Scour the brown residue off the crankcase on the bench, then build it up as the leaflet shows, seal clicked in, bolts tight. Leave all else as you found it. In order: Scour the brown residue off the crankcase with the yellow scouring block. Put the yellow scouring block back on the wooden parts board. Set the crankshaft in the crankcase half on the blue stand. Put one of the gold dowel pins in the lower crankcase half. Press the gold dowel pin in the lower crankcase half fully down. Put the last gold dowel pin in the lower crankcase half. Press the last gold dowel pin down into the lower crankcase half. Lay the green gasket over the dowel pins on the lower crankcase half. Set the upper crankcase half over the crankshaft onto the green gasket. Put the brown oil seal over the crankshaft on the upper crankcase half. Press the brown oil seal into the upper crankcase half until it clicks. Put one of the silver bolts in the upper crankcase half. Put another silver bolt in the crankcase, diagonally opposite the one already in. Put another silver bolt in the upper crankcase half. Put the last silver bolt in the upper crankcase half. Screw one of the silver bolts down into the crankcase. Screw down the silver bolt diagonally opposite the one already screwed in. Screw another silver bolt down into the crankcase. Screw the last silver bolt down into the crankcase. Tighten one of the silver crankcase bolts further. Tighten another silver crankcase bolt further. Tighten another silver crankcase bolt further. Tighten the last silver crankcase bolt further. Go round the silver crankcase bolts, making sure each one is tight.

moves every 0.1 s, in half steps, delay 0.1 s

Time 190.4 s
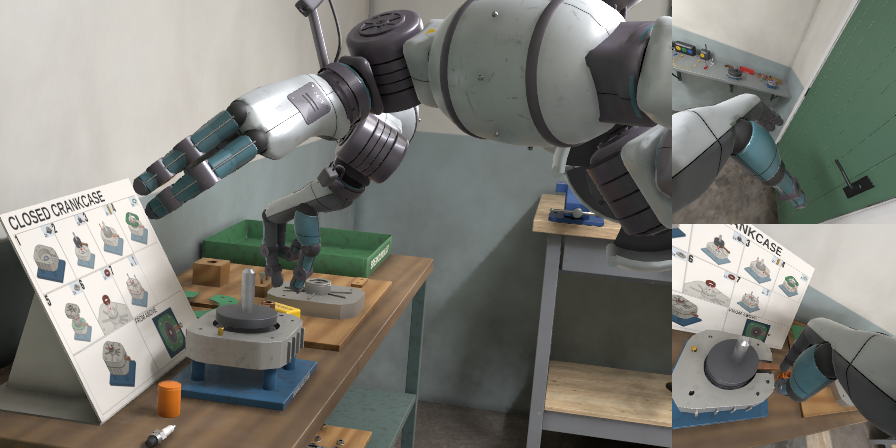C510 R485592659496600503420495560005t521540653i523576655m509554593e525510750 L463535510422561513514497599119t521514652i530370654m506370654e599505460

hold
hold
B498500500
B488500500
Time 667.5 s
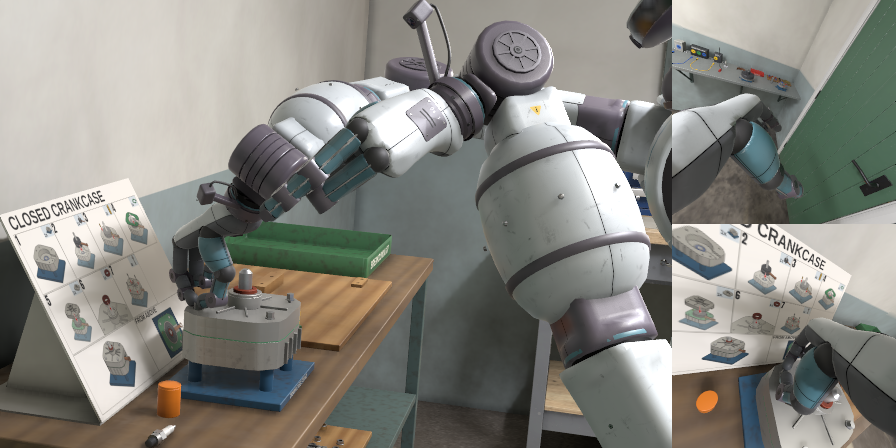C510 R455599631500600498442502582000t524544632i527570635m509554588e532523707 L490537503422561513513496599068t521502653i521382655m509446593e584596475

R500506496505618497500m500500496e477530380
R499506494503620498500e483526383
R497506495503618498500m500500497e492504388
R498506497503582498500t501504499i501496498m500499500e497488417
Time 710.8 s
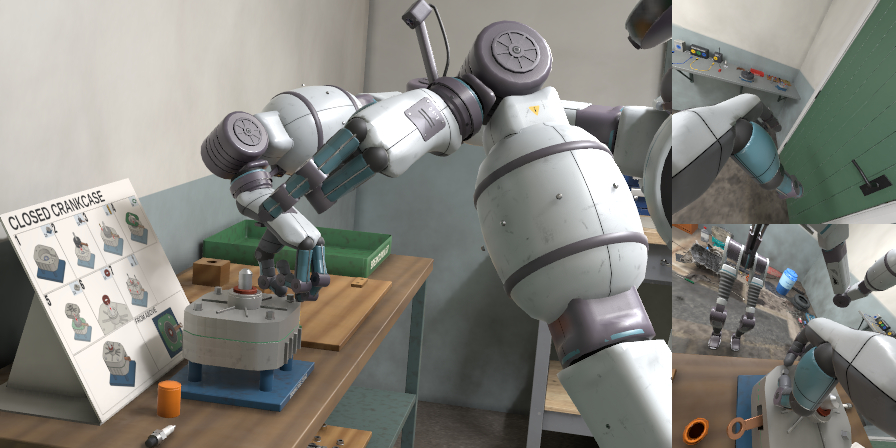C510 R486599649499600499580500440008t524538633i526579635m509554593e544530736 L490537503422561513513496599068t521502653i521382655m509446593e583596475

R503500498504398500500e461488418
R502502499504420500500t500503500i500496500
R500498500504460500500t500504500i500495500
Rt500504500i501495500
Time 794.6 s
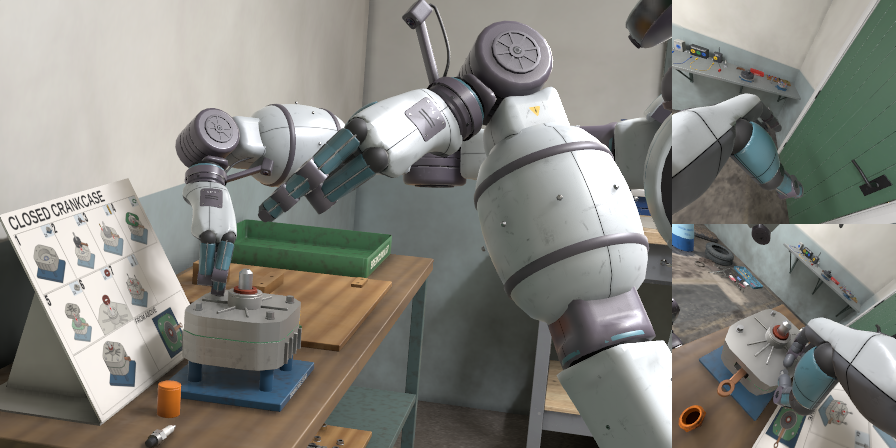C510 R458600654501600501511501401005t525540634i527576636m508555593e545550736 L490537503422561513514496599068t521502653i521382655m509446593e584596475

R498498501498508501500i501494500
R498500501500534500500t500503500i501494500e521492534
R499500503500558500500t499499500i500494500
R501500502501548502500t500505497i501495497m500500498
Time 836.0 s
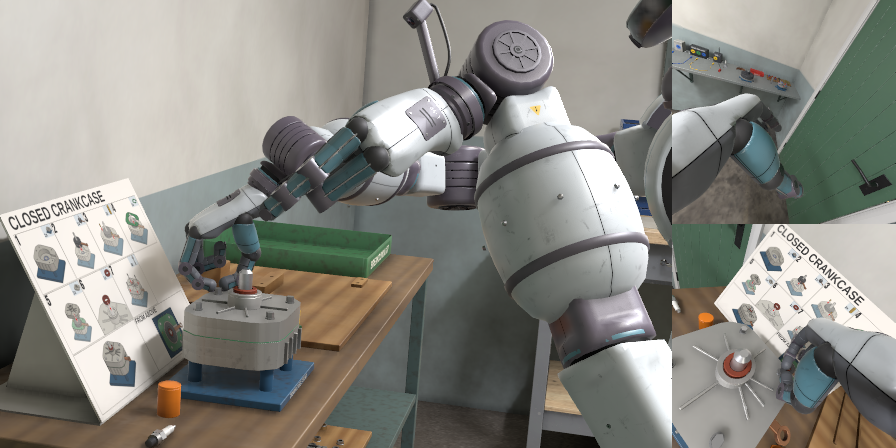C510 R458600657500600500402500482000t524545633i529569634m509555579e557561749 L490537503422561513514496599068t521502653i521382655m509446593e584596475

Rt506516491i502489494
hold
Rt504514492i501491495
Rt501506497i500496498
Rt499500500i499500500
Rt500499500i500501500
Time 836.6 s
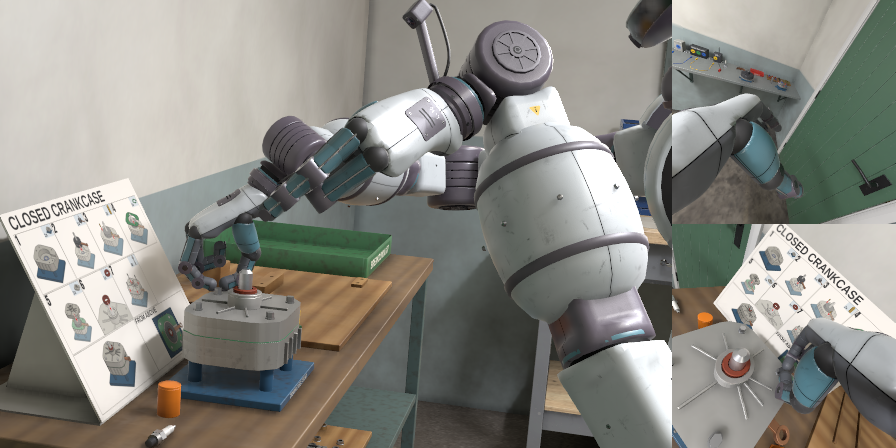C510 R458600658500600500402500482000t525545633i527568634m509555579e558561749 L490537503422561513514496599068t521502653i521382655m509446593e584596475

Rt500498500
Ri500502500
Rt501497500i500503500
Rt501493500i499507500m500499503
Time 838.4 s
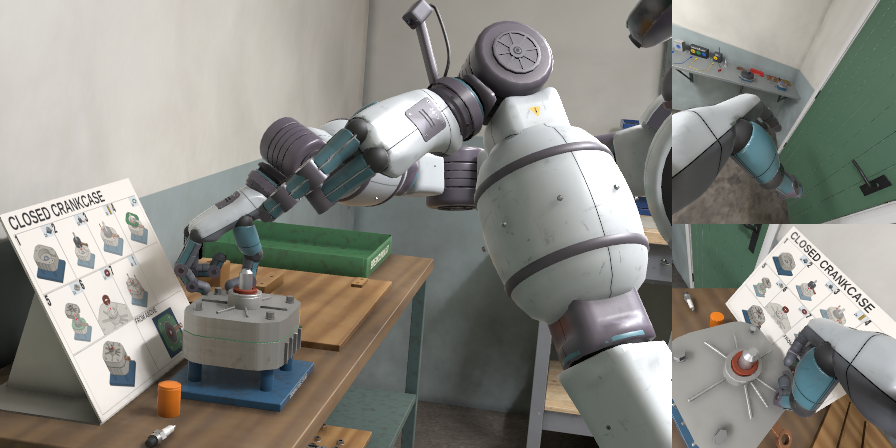C510 R458600655501600501405501467010t524537633i526579635m509555593e557561749 L490537503422561513514496599068t521502653i521382655m509446593e584596475

R498500501498418501500
R497500499497418499500
R498498497499418498500
R498500497499416498500e470502462
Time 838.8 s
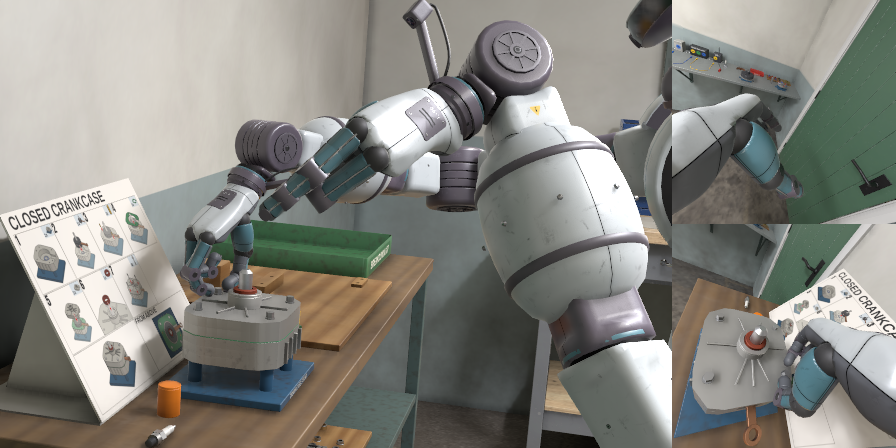C510 R458600655500600501438501421010t524537633i526579635m509555593e557562749 L490537503422561513514496599068t521502653i521382655m509446593e584596475

R499500498499414498500
R499500498499414498500
R500498496499416498500
R500498496499440498500
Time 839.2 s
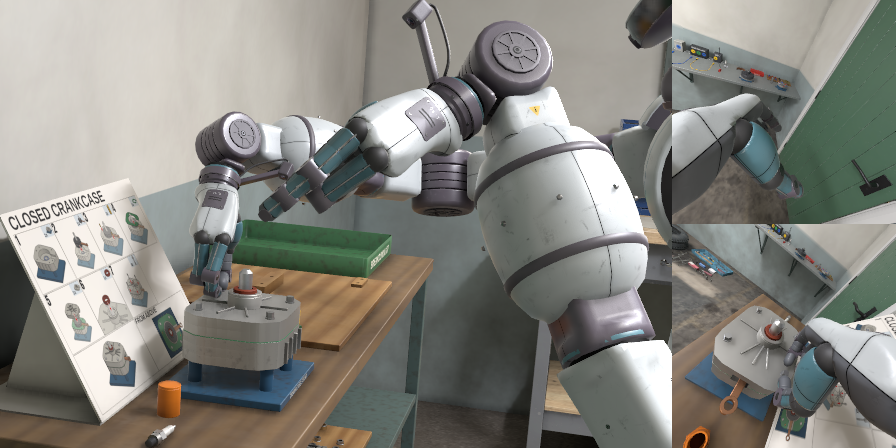C510 R458600654499600501493501400010t524537633i526579635m509555593e550563739 L490537503422561513513496599068t521502653i521382655m509446593e583596475

hold
hold
hold
hold
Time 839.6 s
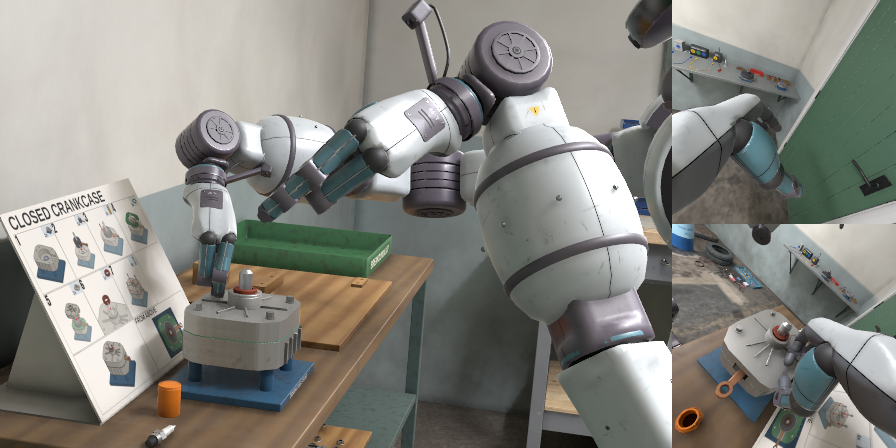C510 R458600654500600500512500401010t524537633i526579635m509555593e546562732 L490537503422561513514496599068t521502653i521382655m509446593e583596475

hold
R498500505t500501500i500499500e500490504
R499500510t500505500i500496500
R501500511i500495500
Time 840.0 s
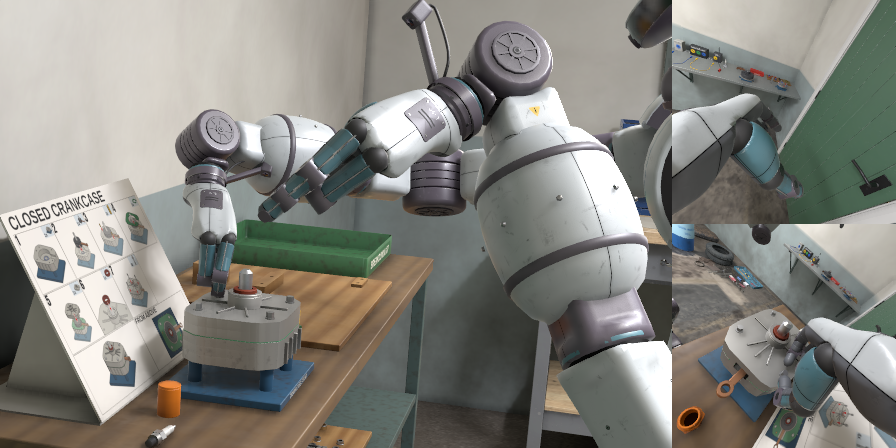C510 R457600654500600501512501401009t524537633i526579635m509555593e546561732 L490537503422561513514496599068t521502653i521382655m509446593e584596475

R502502503500502500500i500495500
Rt500503500i501495500
R499500498500508500500i500498500
R500502500500534500500t500503500i500501500
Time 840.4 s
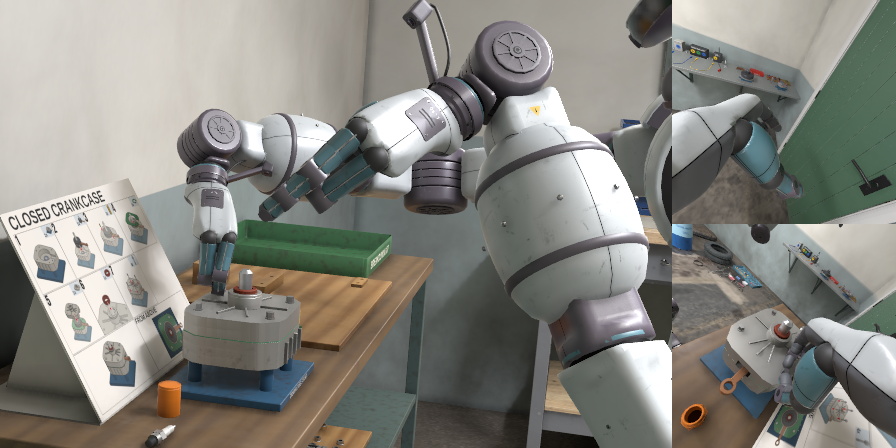C510 R458600655500600501510501401001t524542633i527573636m509555593e546561734 L490537503422561513514496599068t521502653i521382655m509446593e584596475

R499500503500558500500t500503500
R500498504498548501500t500501499i500497499
R501500502498522501500t501507496i502490496m500500497
Rt502512493i503485492m500499496
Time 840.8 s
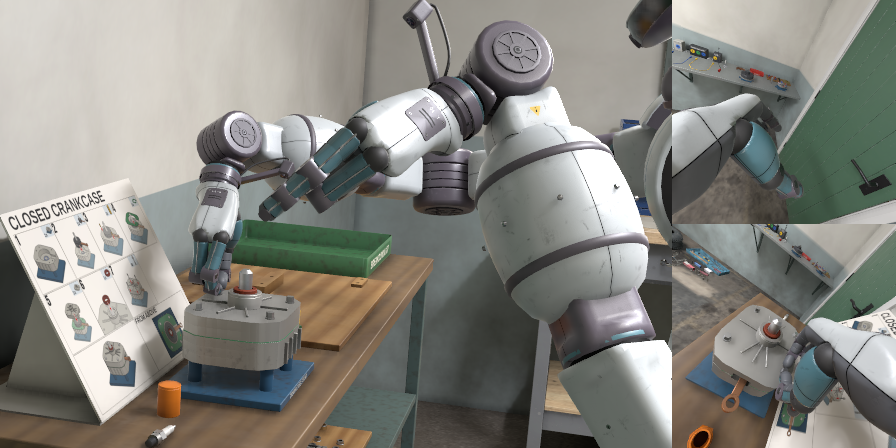C510 R458600656500600500481500402000t524545633i527574636m509555593e551562740 L490537503421561513514496599068t521502653i521382655m509446593e584596475

Rt502513493i503484491
Rt502514493m500500496
Ri503485492m500500496
R500502500m500500496
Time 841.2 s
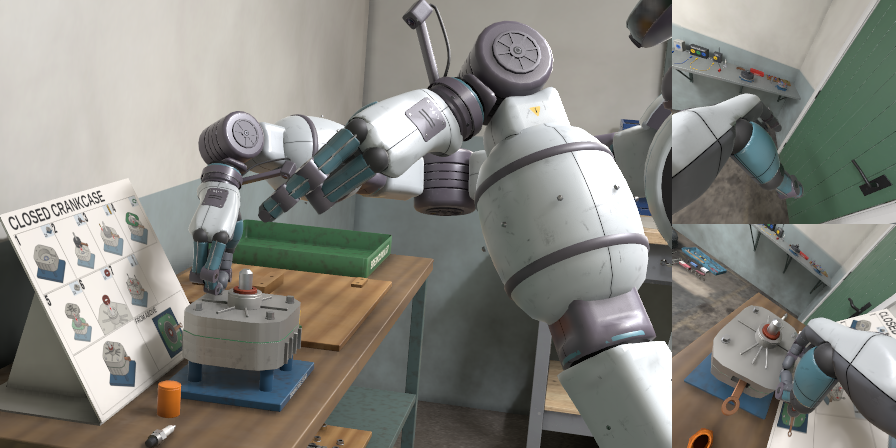C510 R458600655500600500480500402000t525546632i527571635m509554588e551562741 L490537503422561513514496599068t521502653i521382655m509446593e584596475

R500502500500518500500m500500496
R500504500500548500500e525494537
R501504502500556500500m500500496
R500502500500534500500
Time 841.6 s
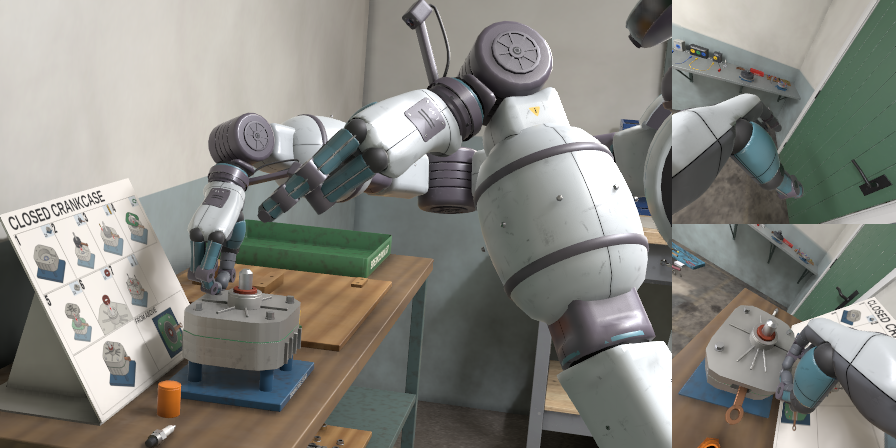C510 R458600655500600501461501408000t524546632i527570635m509554583e553562744 L490537503422561513514496599068t521502653i521382655m509446593e584596475

R500504500m500501497
hold
hold
R499502498
R499502498500506500500
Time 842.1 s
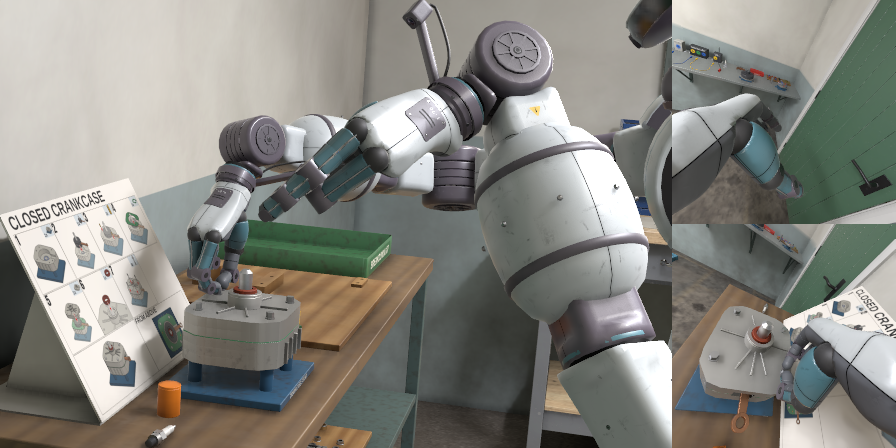C510 R458600655500600500453501412000t523546632i527570635m509555580e555561747 L490537503422561513514496599068t521502653i521382655m509446593e584596475

R497502499500532500500
R498502501500556500500
R500502500500548500500
hold
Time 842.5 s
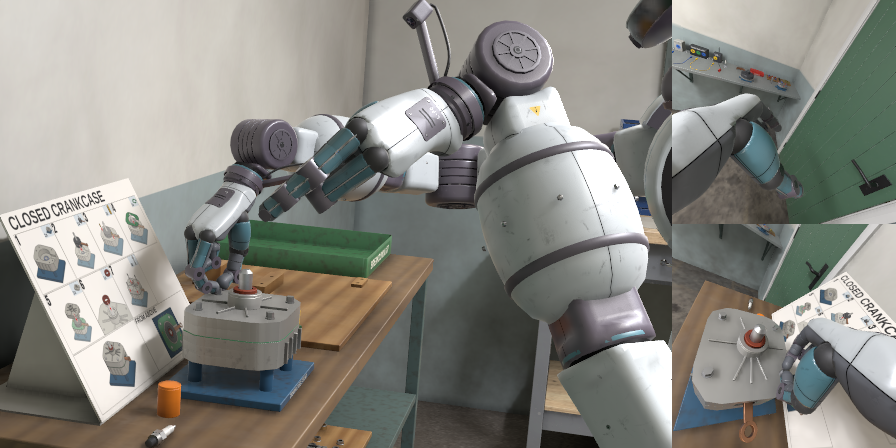C510 R458600656501600500433501426000t523546632i527570635m509555580e557561749 L490537503422561513514496599068t521502653i521382655m509446593e584596475

R499504498501506502500
hold
hold
hold
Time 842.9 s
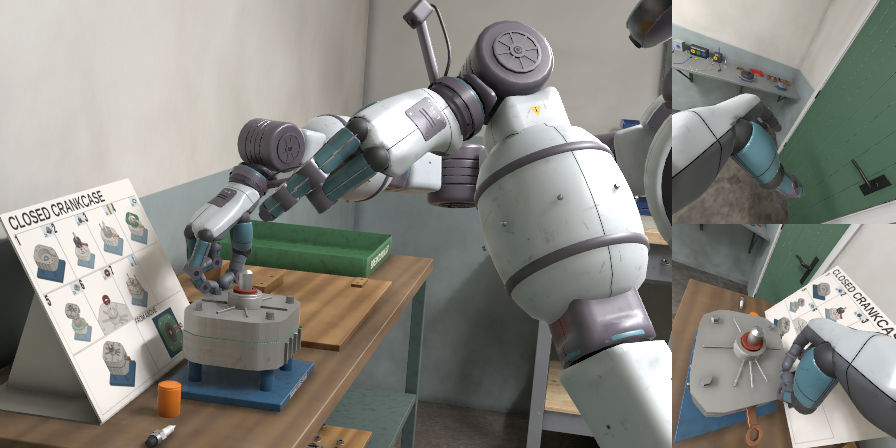C510 R458600656500600501429500430000t522545632i527570635m509555580e558560750 L490537503422561513514496599068t521502653i521382655m509446593e584596475

R500504500500532500500
R500504500500560500500e505490509
R500504500500552500500
hold
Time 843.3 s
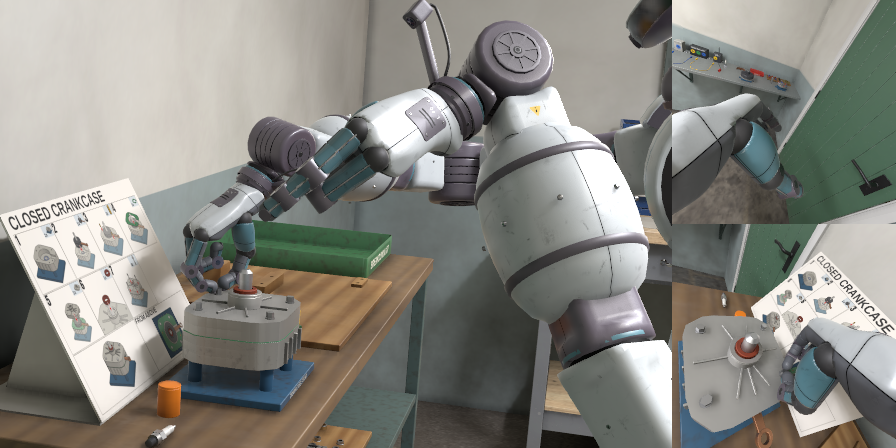C510 R458600656500600500414500449000t522545632i527570635m509555580e558560751 L490537503422561513514496599068t521502653i521382655m509446593e584596475

R499504498t506515492m500501499
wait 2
R501504497
R501504497500506500500
R501504497500534500500
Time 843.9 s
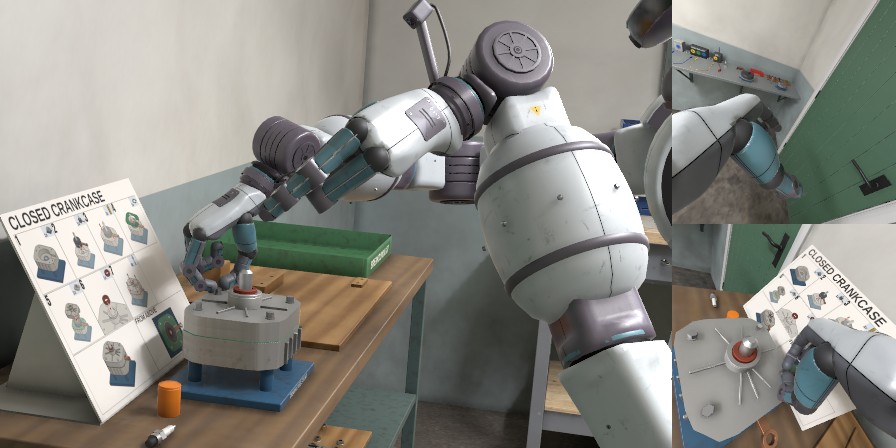C510 R458600656500600500412500453000t522545632i527570635m509556579e558559751 L490537503422561513514496599068t521502653i521382655m509446593e584596475

R503504496500558500500
R503504496500548500500
Rt507516492i502487493
R500504496502506499500
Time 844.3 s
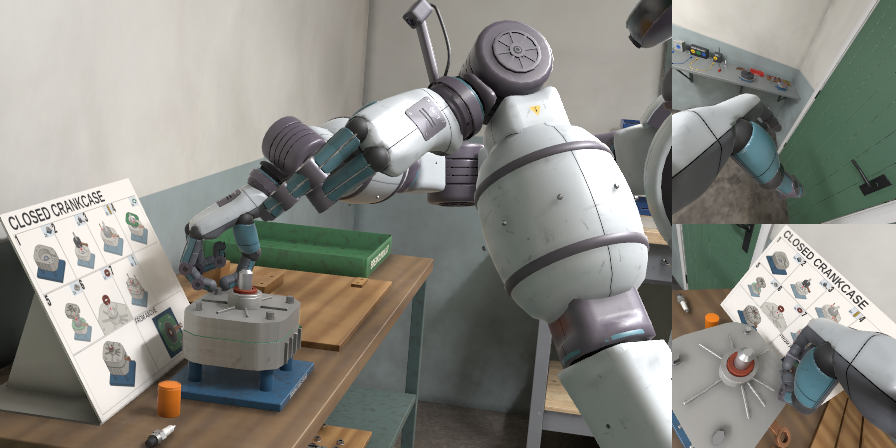C510 R458600656500600500402500479000t521545632i527570635m509556579e557560750 L490537503422561513514496599068t521502653i521382655m509446593e584596475

hold
hold
R501504493
R501504490500504500500
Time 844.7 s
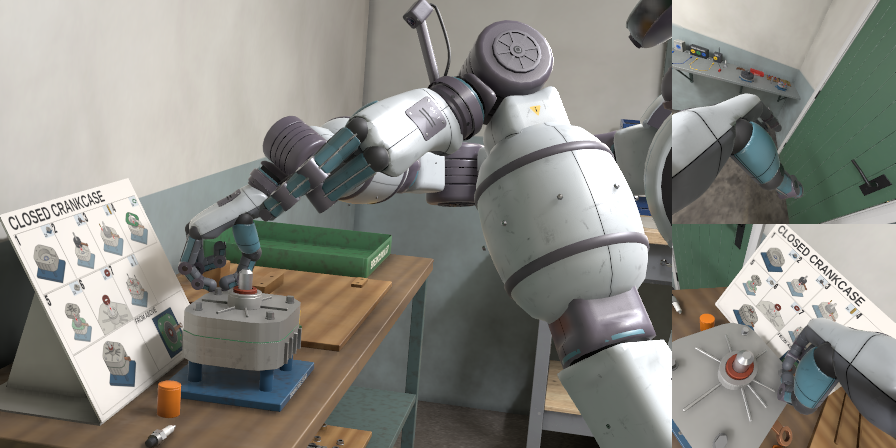C510 R458600656500600500402500482000t522545633i527569635m509556579e557560749 L490537503422561513514496599068t521502653i521382655m509446593e584596475

R501504490500532500500e486498483
R502504492500556500500e475500468
R501504490503548501500t508516491i502488494
hold
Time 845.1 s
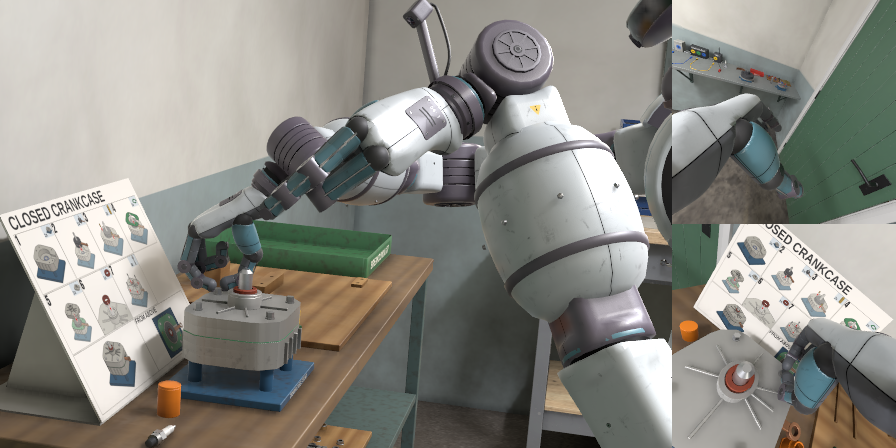C510 R458600656500600499400500506000t521545633i527569635m509556579e555560747 L490537503422561513514496599068t521502653i521382655m509446593e584596475

R500504491
hold
hold
hold
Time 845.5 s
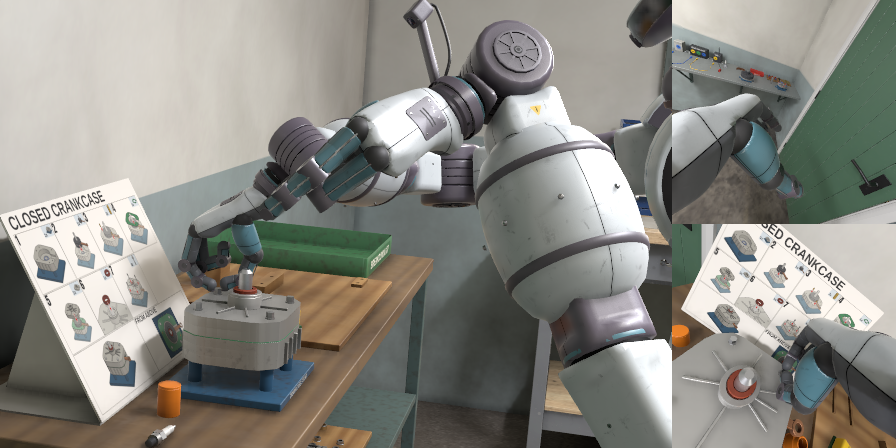C510 R458599656500600500401500511000t523545632i527570635m509556579e554560745 L490537503422561513514496599068t521502653i521382655m509446593e584596475

R499506494500506500500
R501506493500532500500
R501506493502558499500e469504456
R501506493502548499500
R499506494502522499500
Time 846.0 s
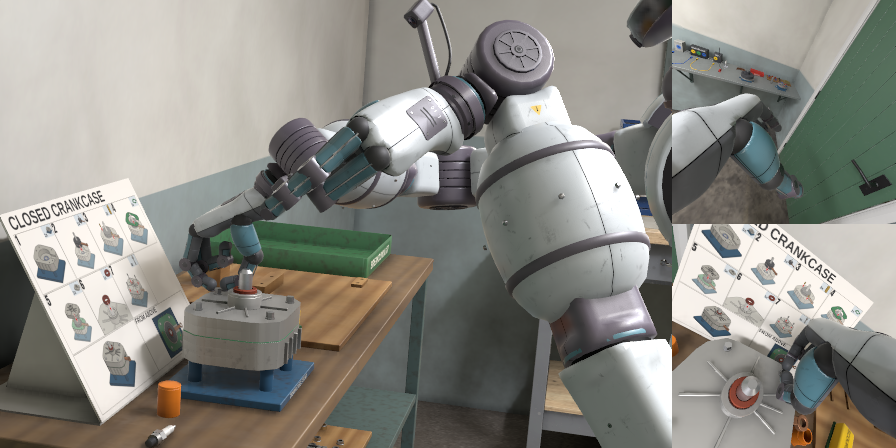C510 R459599656500600500405500530000t523545632i527570635m509556579e551560741 L490537503421561513514496599068t521502653i521382655m509446593e584596475

hold
hold
R498502501500500500500
hold
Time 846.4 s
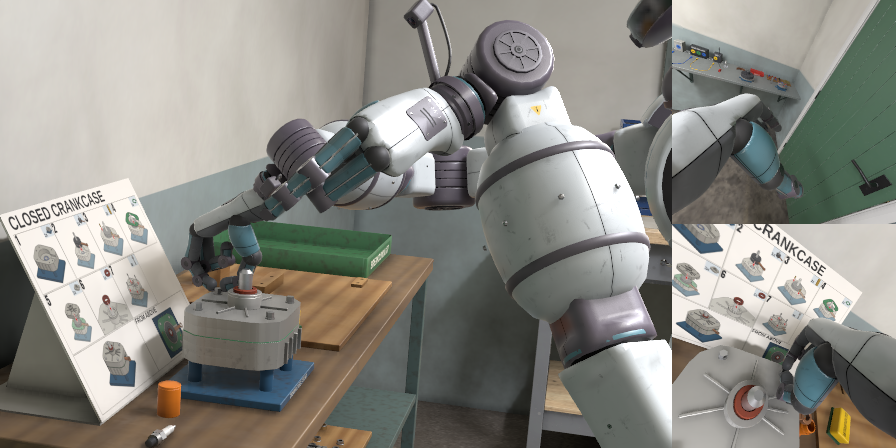C510 R459599656500600500408499539000t523545633i527570635m509556579e550560739 L490537503421561513514496599068t521502653i521382655m509446593e584596475

hold
hold
R498500501500500500500
hold
hold
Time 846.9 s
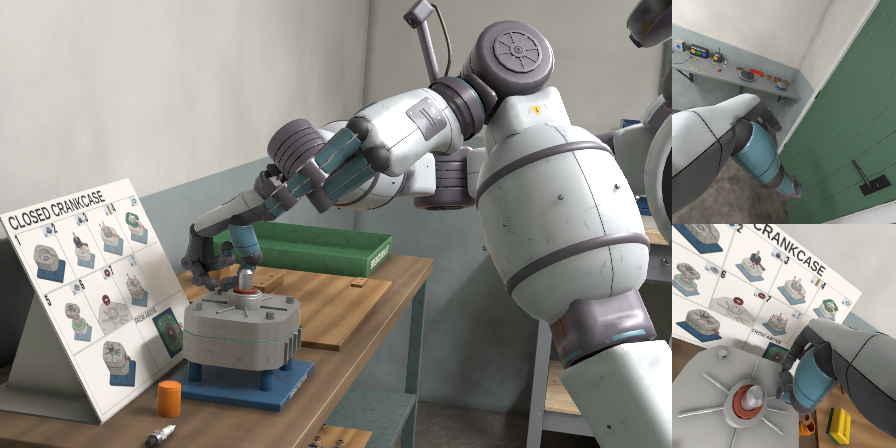C510 R459599656499600500408499539000t524545633i527570635m509556579e550560740 L490537503422561513514496599068t521502653i521382655m509446593e584596475

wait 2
Rt503509496i501494497
Rt499500500i500499500
Rt500499500i500501500
R499502498
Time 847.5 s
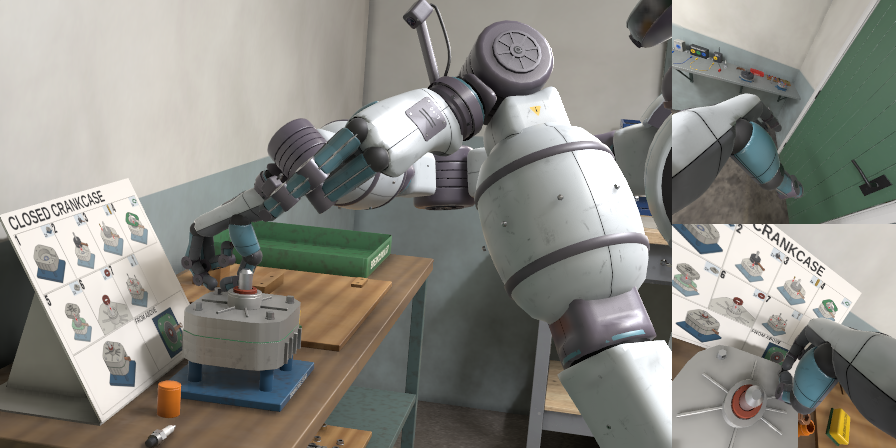C510 R459599657499600500408499539000t524544633i527569635m509556579e550560740 L490537503422561513514496599068t521502653i521382655m509446593e584596475

Rt500499500i500502500
Rt500498500i499502500
Rt500494500i499505500m500500501
Rt500492500i499508500m500499506
Rt500495500m500500507
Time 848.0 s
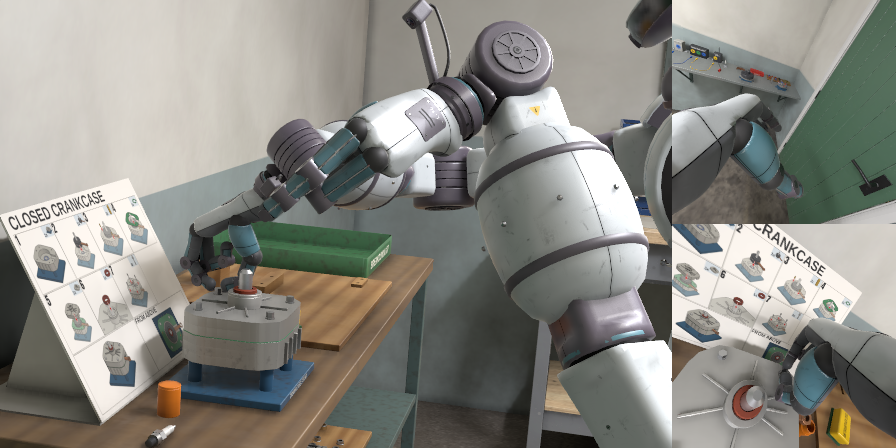C510 R459599656499600500408499539002t524542633i527572635m509556579e550561740 L490537503422561513514496599068t521502653i521382655m509446593e584596475

Rm500500507
Rm500500507
Rm500499506
Rm500499505
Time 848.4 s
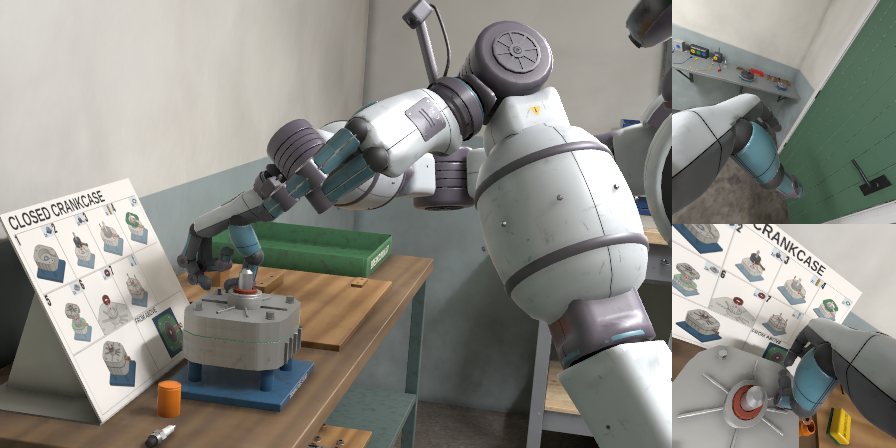C510 R459599656499600500408499539010t524537633i526579635m509556588e550561740 L490537503422561513514496599068t521502653i521382655m509446593e584596475

hold
hold
R500504496
R499508494501496497500
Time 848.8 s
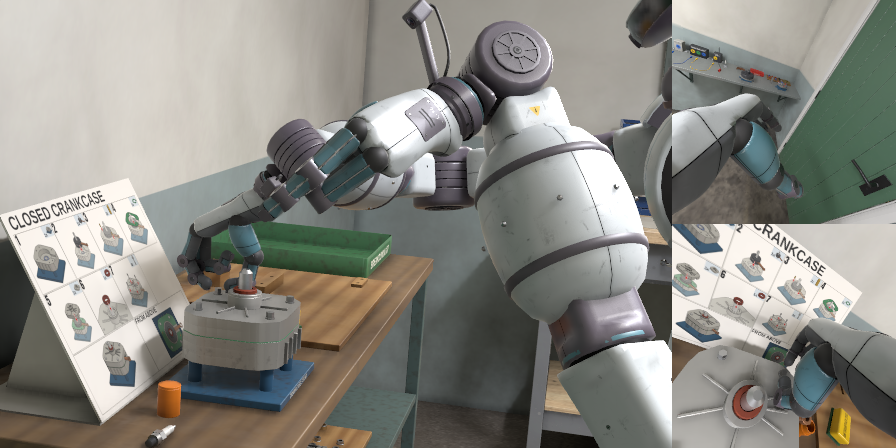C510 R459599656499600500408499539010t524537633i526579635m509555592e550561740 L490537503422561513514496599068t521502653i521382655m509446593e584596475

R499508494501466497500
R496504497499434498500
R498502501499414498500e536490553
R499500503497416499500
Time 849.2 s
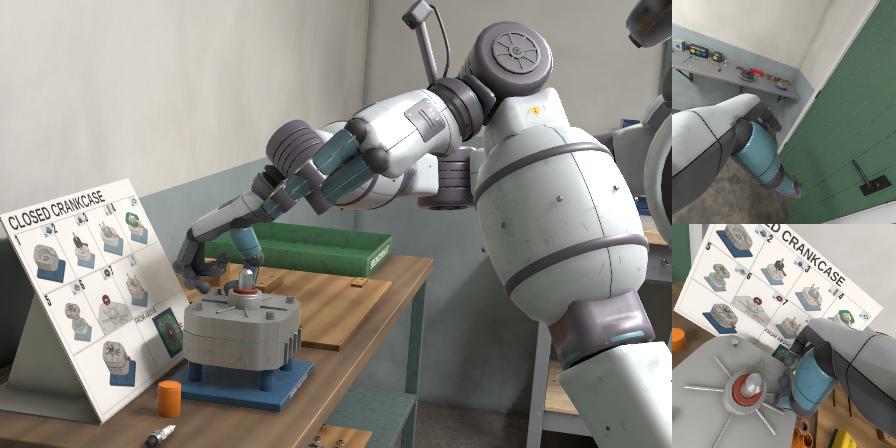C510 R458601655501600501401501510010t524537633i526579635m509555592e552561743 L490537503422561513514496599068t521502653i521382655m509446593e584596475

R498500501498444501500
hold
hold
hold
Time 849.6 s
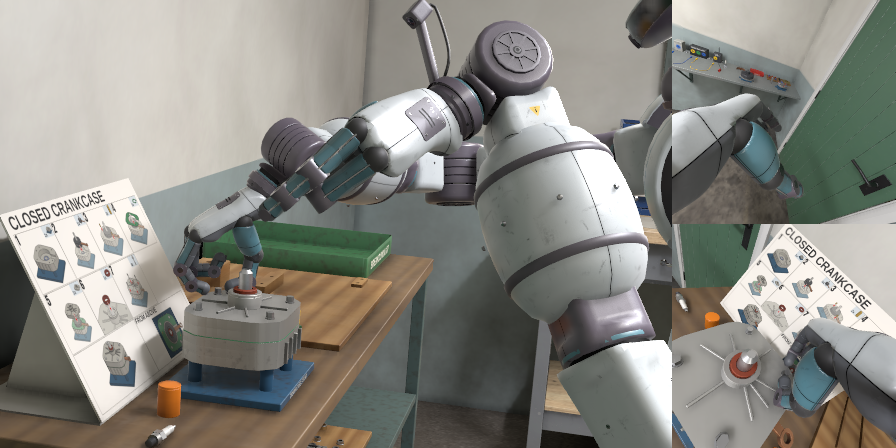C510 R458600655501600501402501478010t524537633i526579635m509555592e557559749 L490537503422561513514496599068t521502653i521382655m509446593e584596475

hold
R500500504498500501500t500503500i500497500
R501498506497500502500t500505500i500495500
hold
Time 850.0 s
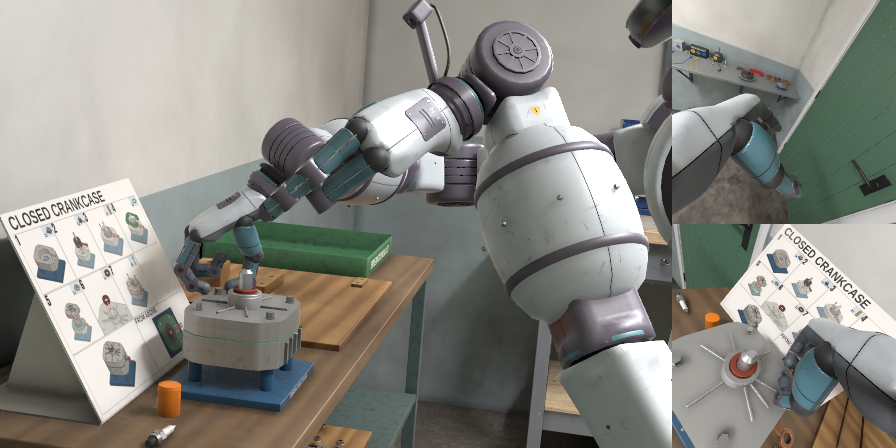C510 R458600656500600500402500478008t524538633i526578635m509555592e557560749 L490537503422561513514496599068t521502653i521382655m509446593e584596475

Rt500503500i501495500
R500500500500502500500t500502500i501495500
R500500500500506500500t500502500i501495500
R501500502500524500500t500503500i499500500
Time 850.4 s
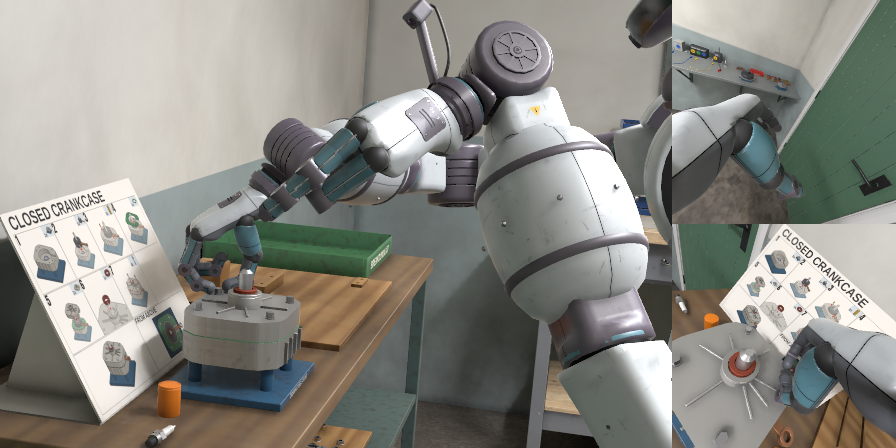C510 R458600656500600499402500479001t524542633i527572636m509555592e558560750 L490537503422561513514496599068t521502653i521382655m509446593e584596475

R501500502499540498500t500504500i500501500
R501500502500532500500t500502499i500497498e488496486
R499500498502514499500t501507496i502490495m500500497
R500500500t502512493i503485492m500499496
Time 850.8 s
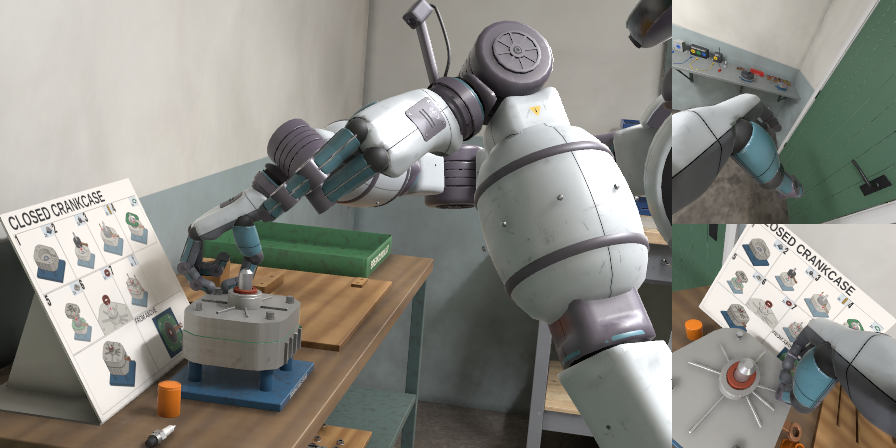C510 R458600656500600499400500499000t524544633i527571635m509555592e556561748 L490537503422561513514496599068t521502653i521382655m509446593e584596475

R500502500500500500500t502514492i503486492
Rt502515492i503485492m500500496
Rm500500496
R501502497502512499500m500500496
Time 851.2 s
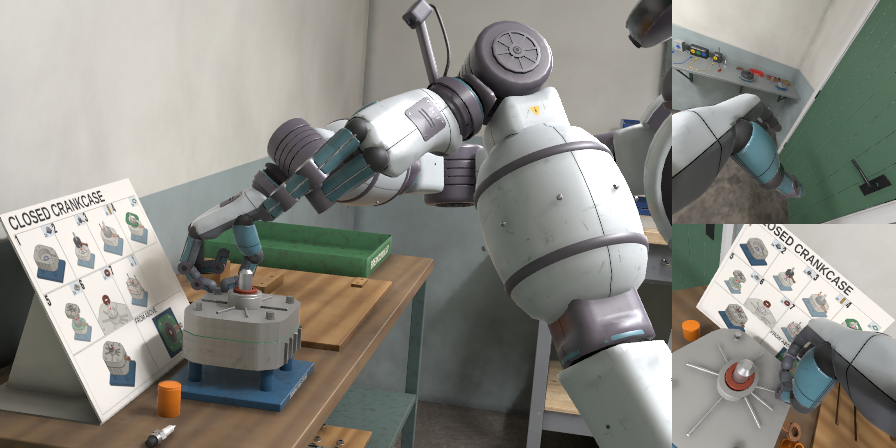C510 R458600656500600499400500499000t524545633i528569635m509554587e556560748 L490537503422561513514496599068t521502653i521382655m509446593e584596475

R502502499502534499500m500500496
R502502499500538500500
R502502499500524500500m500500496
hold
